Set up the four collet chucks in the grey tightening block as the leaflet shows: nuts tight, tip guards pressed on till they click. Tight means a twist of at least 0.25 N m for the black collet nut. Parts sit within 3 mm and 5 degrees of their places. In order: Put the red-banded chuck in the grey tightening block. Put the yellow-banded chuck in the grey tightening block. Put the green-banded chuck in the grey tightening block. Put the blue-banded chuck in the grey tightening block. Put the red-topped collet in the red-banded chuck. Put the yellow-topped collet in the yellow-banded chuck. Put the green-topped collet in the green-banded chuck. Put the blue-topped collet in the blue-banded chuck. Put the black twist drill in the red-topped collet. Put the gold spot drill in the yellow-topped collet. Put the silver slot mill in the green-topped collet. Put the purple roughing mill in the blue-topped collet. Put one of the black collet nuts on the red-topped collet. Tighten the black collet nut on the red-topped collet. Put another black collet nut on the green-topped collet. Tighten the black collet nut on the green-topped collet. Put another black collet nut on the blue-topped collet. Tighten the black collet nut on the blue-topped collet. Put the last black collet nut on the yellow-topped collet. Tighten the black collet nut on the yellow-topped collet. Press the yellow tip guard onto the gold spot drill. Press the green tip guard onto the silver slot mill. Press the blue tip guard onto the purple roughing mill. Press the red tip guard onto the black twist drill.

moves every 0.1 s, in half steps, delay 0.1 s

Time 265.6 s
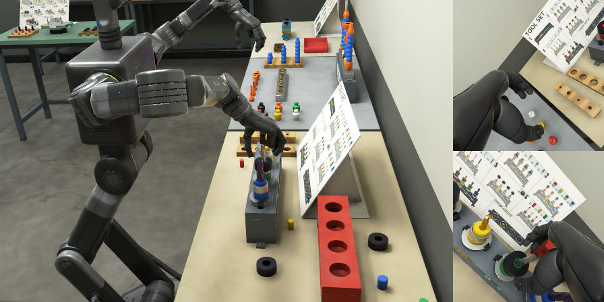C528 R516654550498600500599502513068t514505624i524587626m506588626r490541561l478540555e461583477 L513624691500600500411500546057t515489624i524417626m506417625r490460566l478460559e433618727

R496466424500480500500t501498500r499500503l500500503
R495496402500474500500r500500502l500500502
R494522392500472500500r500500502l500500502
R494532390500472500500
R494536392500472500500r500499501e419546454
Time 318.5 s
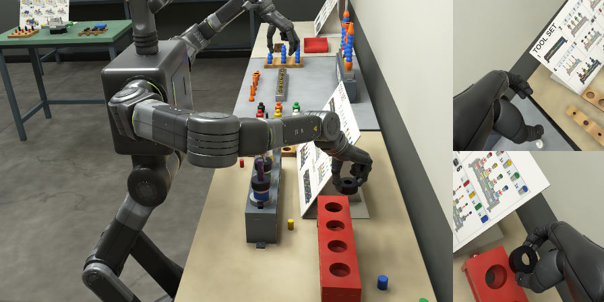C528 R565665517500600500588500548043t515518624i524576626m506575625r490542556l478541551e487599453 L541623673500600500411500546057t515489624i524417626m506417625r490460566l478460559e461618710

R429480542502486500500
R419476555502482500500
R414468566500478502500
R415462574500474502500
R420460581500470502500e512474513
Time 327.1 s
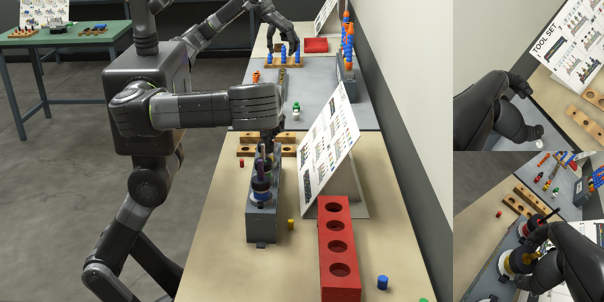C528 R520667576500600499496501600050t515514624i523579625m506579626r490541562l479539556e509598478 L541624673500600500411500546057t515489624i524417626m506417625r490460566l478460559e462619710

R498498498502412502500r500500502l500500502
R498500498500402500500r500500502l500500502
R498498498500390500500e534542576
R498498498500384500500
R498498498502378500500e532516603
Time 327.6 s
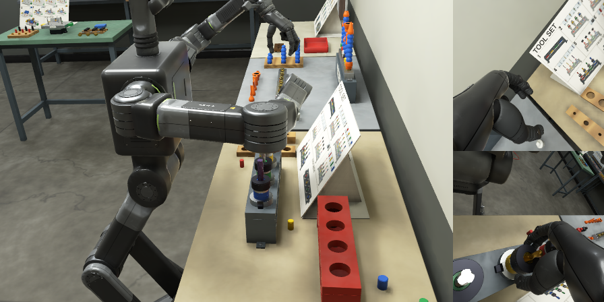C528 R520666576500600499422500563050t515514624i523579625m506579626r490541565l478539559e516612491 L541624673500600500411500546057t515489624i524417626m506417625r490460566l478460559e462619710

R497500496500378500500
R499498496500376500500r500500501l501500501e521494612
R499500496500378500500
R499500496500378498500e507484596
R499498496498398498500
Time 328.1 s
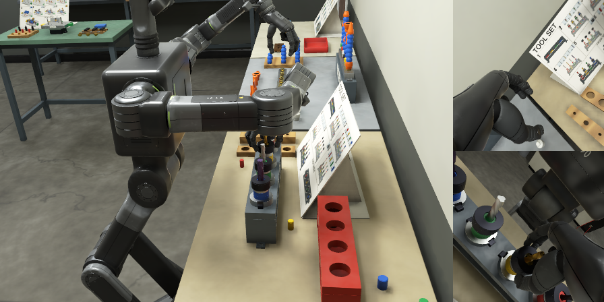C528 R520667576498600501406499465050t515514624i523579625m506579626r490541566l479539559e520612515 L541624673500600500411500546057t515489624i524417626m506417625r490460566l478460559e462619710

R499498496498440498500
R499500496498476498500
hold
hold
R498498498t500502500i500499500m500498499
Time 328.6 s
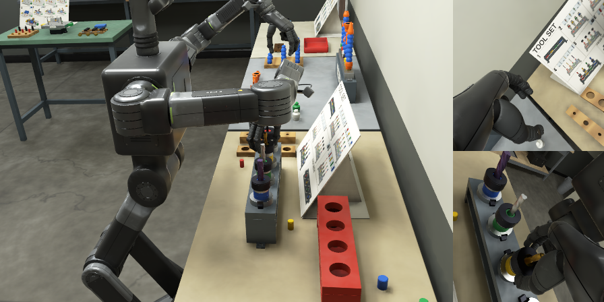C528 R520667576499600500419499441050t515514624i523579625m506579626r490541566l479539560e520611520 L541624673500600500411500546057t515489624i524417626m506417625r490460566l478460559e462618710

R496498501500506498500t500505500i500495500m500495499
R496498501500522500500m500495500
R498498498500546500500t500506500i500498500m500498500e501504478
R498498498502578500500t501520497i499492499m500492498r500500498l500500498
R497498496500604498500t504533491i499486497m500486495r500500497e497506428
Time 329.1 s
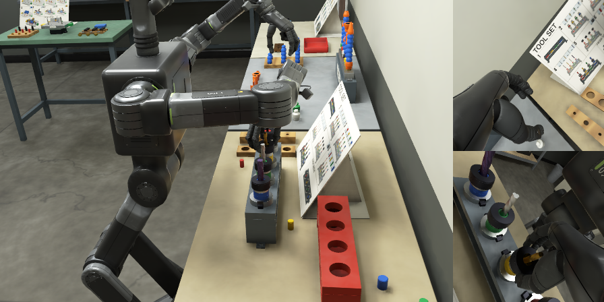C528 R520667576500600500403500476043t514518624i523575625m506575625r490541565l479539558e521612515 L541624674500600500411500546057t515489624i524417626m506417625r490460566l478460559e462619710

R497498496500618500500l501500497
R497498496500622500500t504529492i499486497m500486496r500500497e485502403
R498498498500622500500t504525494i498488498m500488497r500500497l501500498
R498498498500622500500t504520496i498490499m500490498r500500497l500500498e473486401
R500498498502622500500t504516497i499492499m499492498r500500497l500500498
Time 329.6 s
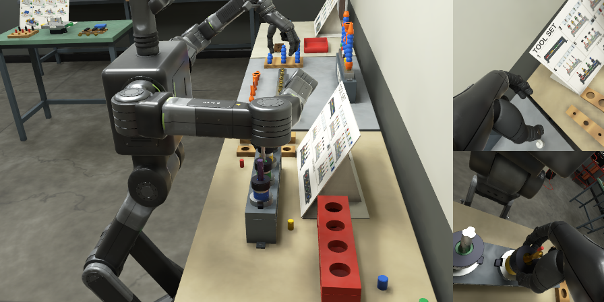C528 R520667576500600499422501563042t514518624i524575625m506575625r490541561l479539555e516612492 L541624673500600500411500546057t515489624i524417626m506417625r490460566l478460559e462618710

R500498498502620498500t503513498i499494499m499494499l500500498e464458414
R498498498502604498500t503510499i499495499m500495499r500501497l500501498e470436443
R498498498502588500500t502509499l500501498e476416471
R500498498502576500500t502511498i499494499
R500498498500570500500t502513498i499493499m500494499r499501499l500501499
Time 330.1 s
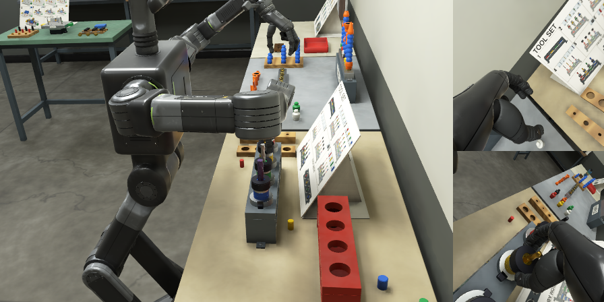C528 R520667576499600499496501600043t516517624i523576625m506575625r491541557l479540552e509596479 L541624673500600500411500546057t515489624i524417626m506417625r490460566l478460559e462619710

R498498498500564498500t501515498r499501499e490434513
R498498498500562500500t501517497i499492499m500493498l500501499e497478504
R498498498500562500500r500501499e505532493
R500500498500574500500t503516497e515584494
R500500498500592500500t503515498m500494499e526592511
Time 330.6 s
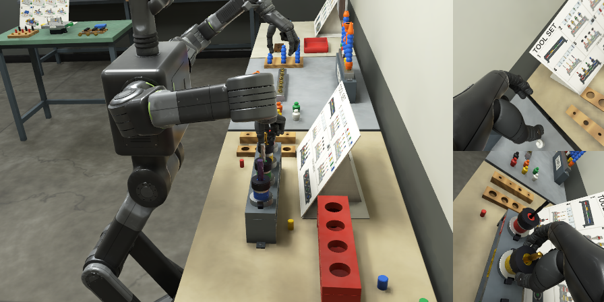C528 R520667576499600499549501587043t515518624i523575625m506575625r490543556l478542551e509595479 L541624673500600500411500546057t515489624i524417626m506417625r490460566l478460559e462619710

R502498498500610500500
R502498500500618498500
R502500500498622498500t502514498i499493499e543518613
R502498498498622498500t502513498i500495499m500496499e537502624
R502498498498622498500t502512498e526474632
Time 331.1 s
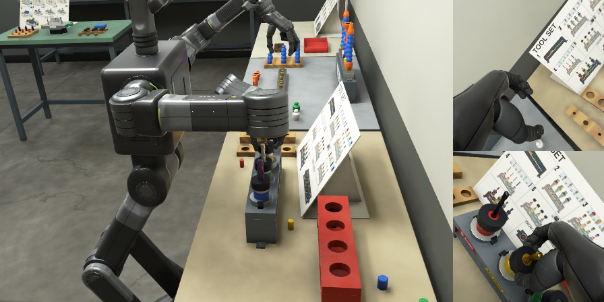C528 R520667576499600501600501508043t515517625i523575625m506574625r490543556l478542551e518605498 L541624673500600500411500546057t515489624i524417626m506417625r490460566l478460559e462619710

R502498498498622498500e516480621
R501498496498624500500
R501498496496622501500t503514498e503524584
R501498496496598501500t504515498e500510563
R501498496496554501500
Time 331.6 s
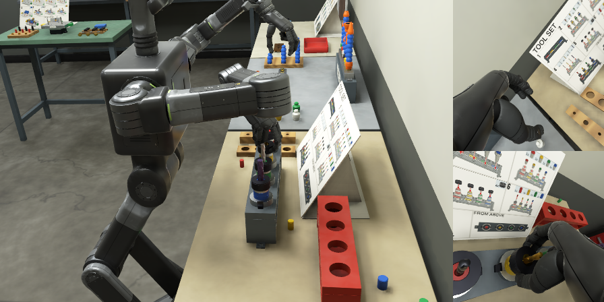C528 R520667576500600500562500422043t514517625i524575625m506575625r490543556l478542551e520605521 L541624673500600500411500546057t515489624i524417626m506417625r490460566l478460559e462618710

R501498496m500495499
hold
Rt505515498
R502500498500500500500
hold
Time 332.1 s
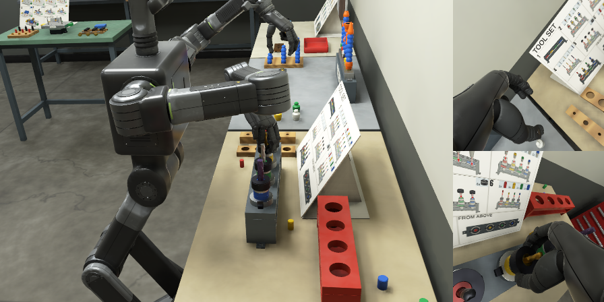C528 R520667576500600500556500417043t515516625i524575625m506574625r490543556l478542551e520605522 L541623673500600500411500546057t515489624i524417626m506417625r490460566l478460559e462618710

hold
R502498498
Rt503512498m500496499
Rt501505500i500498500m500498500
R501498496498498502500t500499500i500501500m500501500
R501498496498482502500t500499500
R502498498500460502500t500499500i500502500m500502500
R502498498500428502500t500499500i500503500m500503500
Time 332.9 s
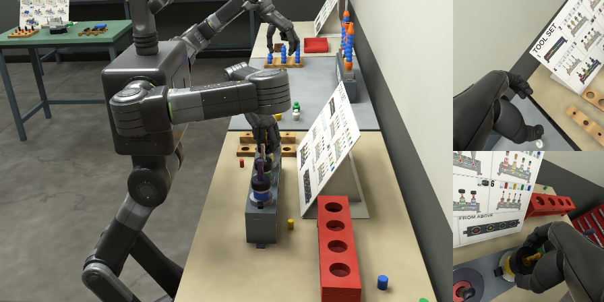C528 R520667576500600500562500422047t515514625i524576625m506576625r490543556l478542551e520604521 L541624673500600500411500546057t515489624i524417626m506417625r490460566l478460559e462618710

R499498496500402502500t500498500e498488442
R497498496500384500500
R497500496502380500500
R500500498502380500500t500501500m500501500r500498502l500499501
R500500500500380502500r500498506l501498505
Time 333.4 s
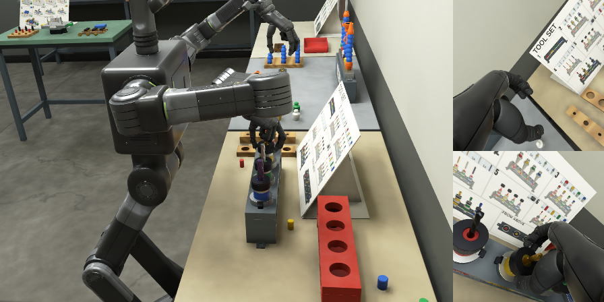C528 R520667576499600500600501497051t515512625i524578625m506578625r490543556l478542551e518600500 L541623673500600500411500546057t515489624i524417626m506417625r490460566l478460559e462618710

R498498500500380500500e463484390
R498498498502382500500t500501500i500501500l500499503
R498496498502396502500r500500502l500500502
R500496498502412502500r500500502e474472459
R500498498502422502500r500500502l500500502
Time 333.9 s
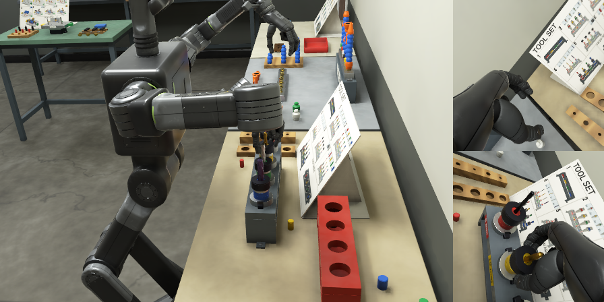C528 R519667576500600498559502581051t515514625i524579625m506579625r490541562l478539556e510595480 L541623673500600500411500546057t515489624i524417626m506417625r490460566l478460559e462619710

R502498500502430502500r500500502
R502496500502432502500r500500502l500500502e497498494
R502496500502434502500r500500502e507548493
R500498498502434502500e511582490
R499500496502426502500
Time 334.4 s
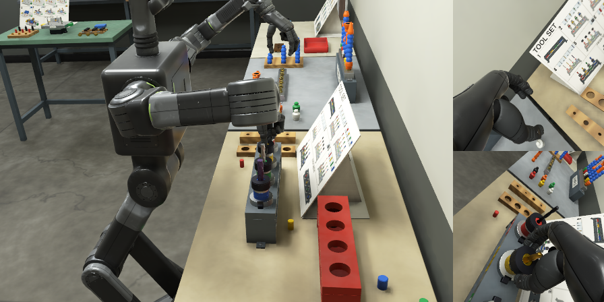C528 R520666577499600499499501600051t515514625i524579625m506579625r490541566l478539559e509600478 L541623673500600500411500546057t515489624i524417626m506417625r490460566l478460559e462618710

R499502496502414500500
R498498498502402500500
R498498500500392500500e532544570
R498498500500384500500e534528590
R498498498500380500500e534514606
